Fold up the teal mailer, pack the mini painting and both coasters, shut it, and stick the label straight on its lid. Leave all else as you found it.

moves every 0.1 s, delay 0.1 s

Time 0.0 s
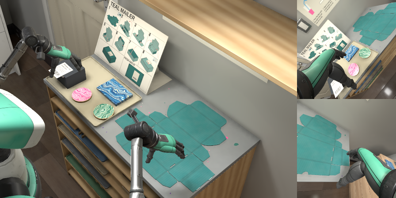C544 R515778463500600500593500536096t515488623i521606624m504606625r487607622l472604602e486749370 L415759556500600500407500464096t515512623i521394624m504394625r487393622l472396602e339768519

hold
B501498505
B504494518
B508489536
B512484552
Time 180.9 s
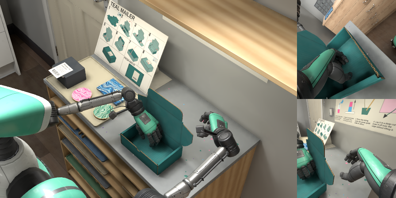C544 R550773493461582542528467590043t515518625i521576625m504577625r488576621l473579609e504749394 L501808506508599506432501573036t514479624i520427625m504428625r487427621l473425609e404762497

R487501495 Lt501501501
R485501489 Li501501500
R483501487e498518474
R482501487500501502500
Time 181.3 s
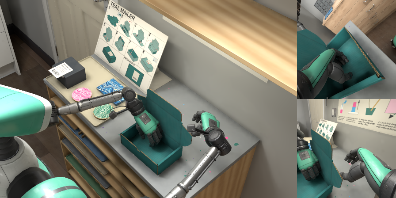C544 R543773492461582542528467590043t515518625i521576625m504577625r488576621l473579609e502756389 L501808506508599506432501573036t515479624i521427625m504428625r487427621l473425609e404762497

R482501490501502504500 Lt501501501i501501501
R483501494502503506500t502498500
R484502499502504507500t503497500 Li501501501
R485503504502505509500t504500500i500498500m500497500r500498500l500498500
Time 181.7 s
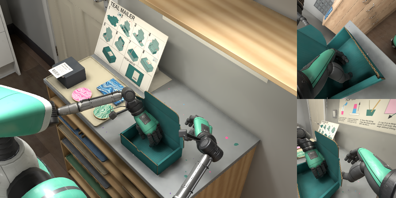C544 R536773488459580544532467589041t511520624i521576625m504577625r488576621l473579609e501762380 L501808506508599507432501573036t514479624i521428625m504428625r487427621l473425609e404762498

R488503507502507511500t504503500m500499500r500497500l500496500 L498512502l499500500
R490503509502508513500t505513498i500494499m500497499l500497500
R492503510503508515500t505523494i500489498m500495498
R493503512503508516500t506524493i500488497m500493498r500496500l500496500 Li501500500
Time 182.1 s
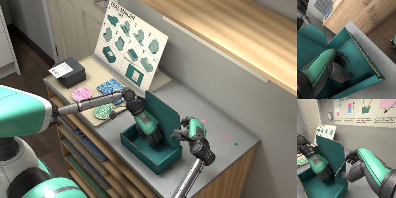C544 R531774489453572551544470584036t511523624i521574625m504575625r488574621l472576609e497767378 L501808506509599507432501573036t515479625i521428626m504428625r487427621l473425609e404762498

R495503513503508515500t505522493i500488498m500493499r500495500l500495500
R496504513502507513500t503515495i500490498 Lt501501500
R497504512501506512500t503514495i500488497m500495499r500495500l500495500
R498503511500505510500t503513496i500488497m500494499r500495500l500495500
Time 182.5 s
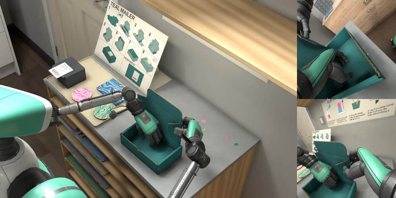C544 R528775493446560559559477578008t514542619i521564623m504567623r488569621l472571609e494770379 L501808507508599507432501573036t515479625i521428626m504428625r487427621l472425609e404762498

R498503510499504508500i500489497m500494499l500495500
R498503510499503506500t502513495i499487496m500495499r500496500l500496500 Lt501499500
R498503509t502514494i499484495m500496499r500496500l500496500 Li500498500
R498503507t503515493i499483494m500495499 Lt501497500
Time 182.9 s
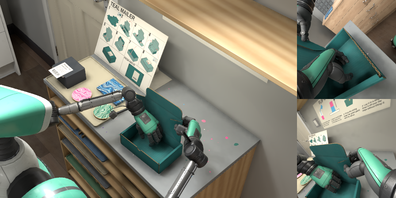C544 R528775496443554562566485574001t514546619i521562623m504561622r488564621l472566609e493770380 L501808507508599507432501573038t515482625i521430625m504428625r487427621l472425609e404762498

R498504506t503516493i500482494m500495499 Li500497500
Rt503518491i499482493m500494498r500498500l500498500 Lt501496500
Rt503520491i499481493m501493498 Lt501495500i501496501
Rt503521490i498480492m501492498r500498500l500498500
Lt501494500i501496501
R498504504t503517492i500483494m500493497 Lt501494500
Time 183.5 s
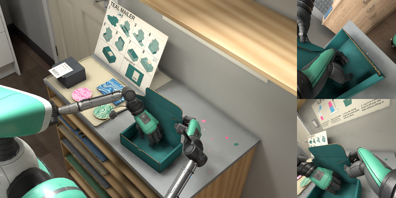C544 R528775496443553563567485573000t514546620i519561624m504560624r488560621l472561609e493770381 L501808507508599507432500573038t515481625i521429625m504428625r487427621l472425609e404762498

R499502501500497496500t501506497i502494498m500498498 Lt501493500i501496501
R501501498500495492500t501499500i502501500m500501500r500501500l500501500 Li501496501
R503499495500494490500t500499500i500501500m500502500r500502500l500503500 Li501496501
R504498492499493489500t500498500i500502500m500502500r500503500l500504500 Lt501493499
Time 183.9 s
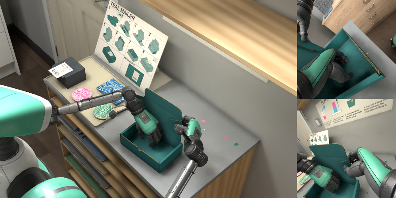C544 R528775496444557560562480576003t514544620i521563625m504561624r488560621l472561609e493770381 L500808507508599507431500573037t515480625i521428625m504428625r487427621l472425609e404762498

R506497489498493488500t500499500i500501500m500502500r500504500l500504500
R507497489498494488500t500493500i500504499m500505499r500508500l500507500
R508498490498494489500t500480502i500511499m500513500r500511500l500512500 Lt500494499
R508499493498495491500t501473503i500514500m500514501r500512500l500512500 Li500497501
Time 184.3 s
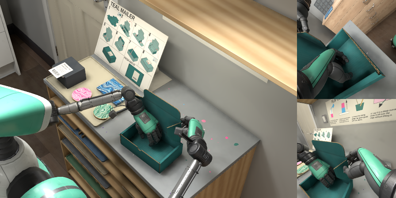C544 R530774491450567554551472581014t514539621i521569625m504566624r488566621l472568609e496768379 L500808507508599507431500573037t515479625i521427625m504428625r487427621l472425609e404762498

R511500493499497495500t501482503m500508502
R513500494i500503500m500502501
R510501497i500497500
R505501500i500495500
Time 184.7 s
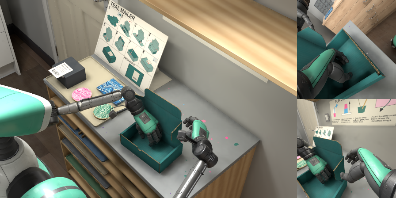C544 R534773488452571552546470583046t515517624i521580625m504576625r488576621l472578609e498766378 L500808507508599506432501573035t515478624i521428625m504428625r487427621l472425609e404762498

hold
hold
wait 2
R502502501 Lt501496499
Lt502496499i501495500
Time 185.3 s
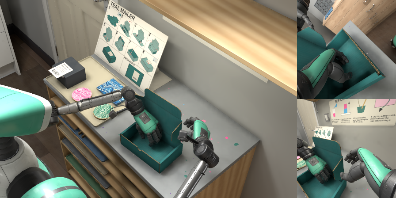C544 R534773488452571552546470584044t515517624i521576625m504576625r488576621l472578609e498766378 L500808507508599506432501573034t515478624i521428625m504428625r487427621l472425609e404762498

R502502501 Lt502497500
hold
Lt501499501i501495501
R502500500500499500500
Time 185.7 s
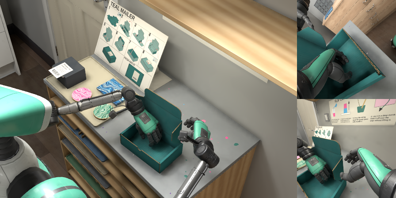C544 R534774488452571552546470584044t515517624i521576625m504576625r488576621l472578609e498766378 L500808507508599507432501573033t515476624i521428625m504428625r487427621l472425609e404762498

R506499494499496497500 Lt501500501
R510498487499492495500 L499509499t501501500
R512497478498490493500 L498497499501498500500t501502500
R511496472498490491500 L495483501502496499500
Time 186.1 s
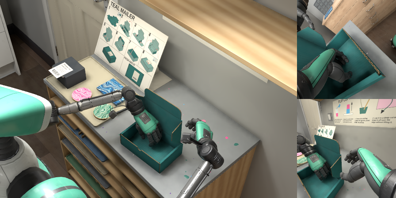C544 R537773484452573548538469587044t515517624i521576625m504576625r488576621l472578609e499764378 L500808507508599507431500573033t515476624i521427625m504428625r487427621l472425609e404762498

R510493466498491489500 L493467501503496498500t500502500
R507492464498492489500 L488458501503497498500t499505500i499500500m500497500r501497500l500497500
R504495475498495493500 L482455503501498499500t499510500i499495499m500491500r501491500l501493500
L476457508499498500500t499515500i499490499m500486500r500486500l500486500
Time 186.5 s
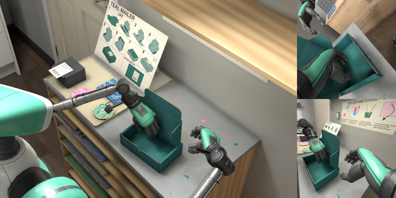C544 R541771471458581540523467591044t515517624i521576625m504576625r488576621l472578609e502762372 L497795508509599511428499569040t515480624i521423626m504426625r487426622l472423609e398762501

L468468518496497502500t500517500i500485500m500483500r500483500l501486499
L460481528493495504500t500518500i500483500m500482500r500483500l500487497
L454488535492494504500t500518499i500484500m500482500r500482500l500487495
L453490536493494504500t500515499i500489500m500485500r500485500l500491496
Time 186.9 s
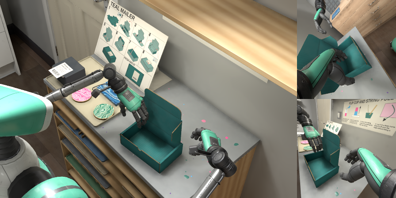C544 R541771470458582539522467592044t515517624i521576625m504576625r488576621l472578609e503761370 L483783515506600506424501565080t515500624i521405626m504406625r488405622l473407608e389760506

L455493538495494503500i500493499
L458497540496493503500i500496499l499494497
R500500500 L459500542498493502500e471490509
L460501543500492502500
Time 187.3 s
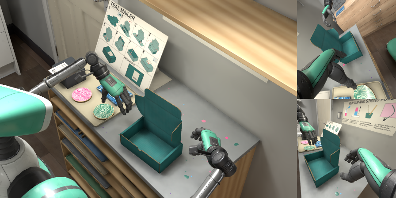C544 R541771470458582539522467592044t515517624i521576625m504576625r488576621l472578609e503761370 L464781531503600499418503557096t515512623i521396625m504394625r487393622l472397603e376758510

L460501544501492501500
L461501544500492501500
L461501543500492501500
L461501543501492501500
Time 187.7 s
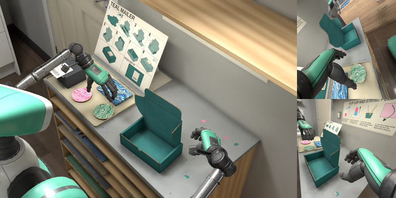C544 R541771470458582539522467592044t515517624i521576625m504576625r488576621l472578609e503761370 L448781549502600499412502548096t515512623i521394624m504394625r487393622l472396602e365754513

L461502543501492501500
L461502543501492502500
L461501543501492502500
L463500541501492501500
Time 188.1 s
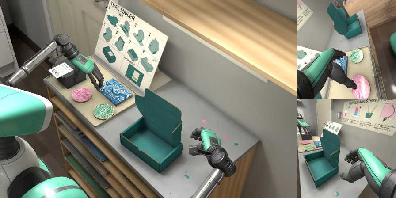C544 R541771470458582539522467592044t515517624i521576625m504576625r488576621l472578609e503761370 L432782566500600500407500537096t515512623i521394624m504394625r487393622l472396602e360750514

L476500526
hold
L500500500
hold
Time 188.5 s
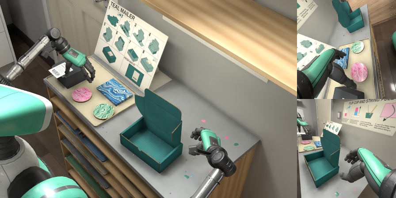C544 R541771470458582539522467592044t515517624i521576625m504576625r488576621l472578609e503761370 L424782575500600501405500532096t515512623i521394624m504394625r487393622l472396602e360747516

hold
hold
R499499499
R499498499
R499499499
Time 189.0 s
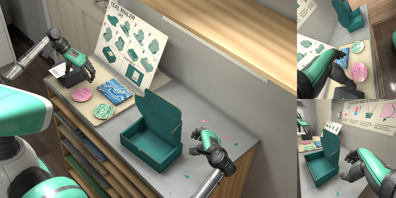C544 R541771470458582539522467592044t515517624i521576625m504576625r488576621l472578609e503761370 L424782575500600501405500532096t515512623i521394624m504394625r487393622l472396602e360747516

hold
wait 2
L500500500500499500500i500499500
Lt500505498i500494497m500497498r500499499
Lt497513494i500485492m500489494r500493496l500496498
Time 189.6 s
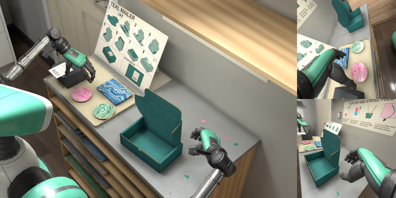C544 R541771470458582539522467592044t515517624i521576625m504576625r488576621l472578609e503762370 L424782575500600501405500532096t515512623i521394624m504394625r487393622l472396602e360747516

Lt500520488i500480488m500483489r500486492l499491493
Lt501519486i500480486m501483488r500484489l498483486
Lt499512489i500486488m501489490r500484488l497482483
Lt501506493i500491491m500491492
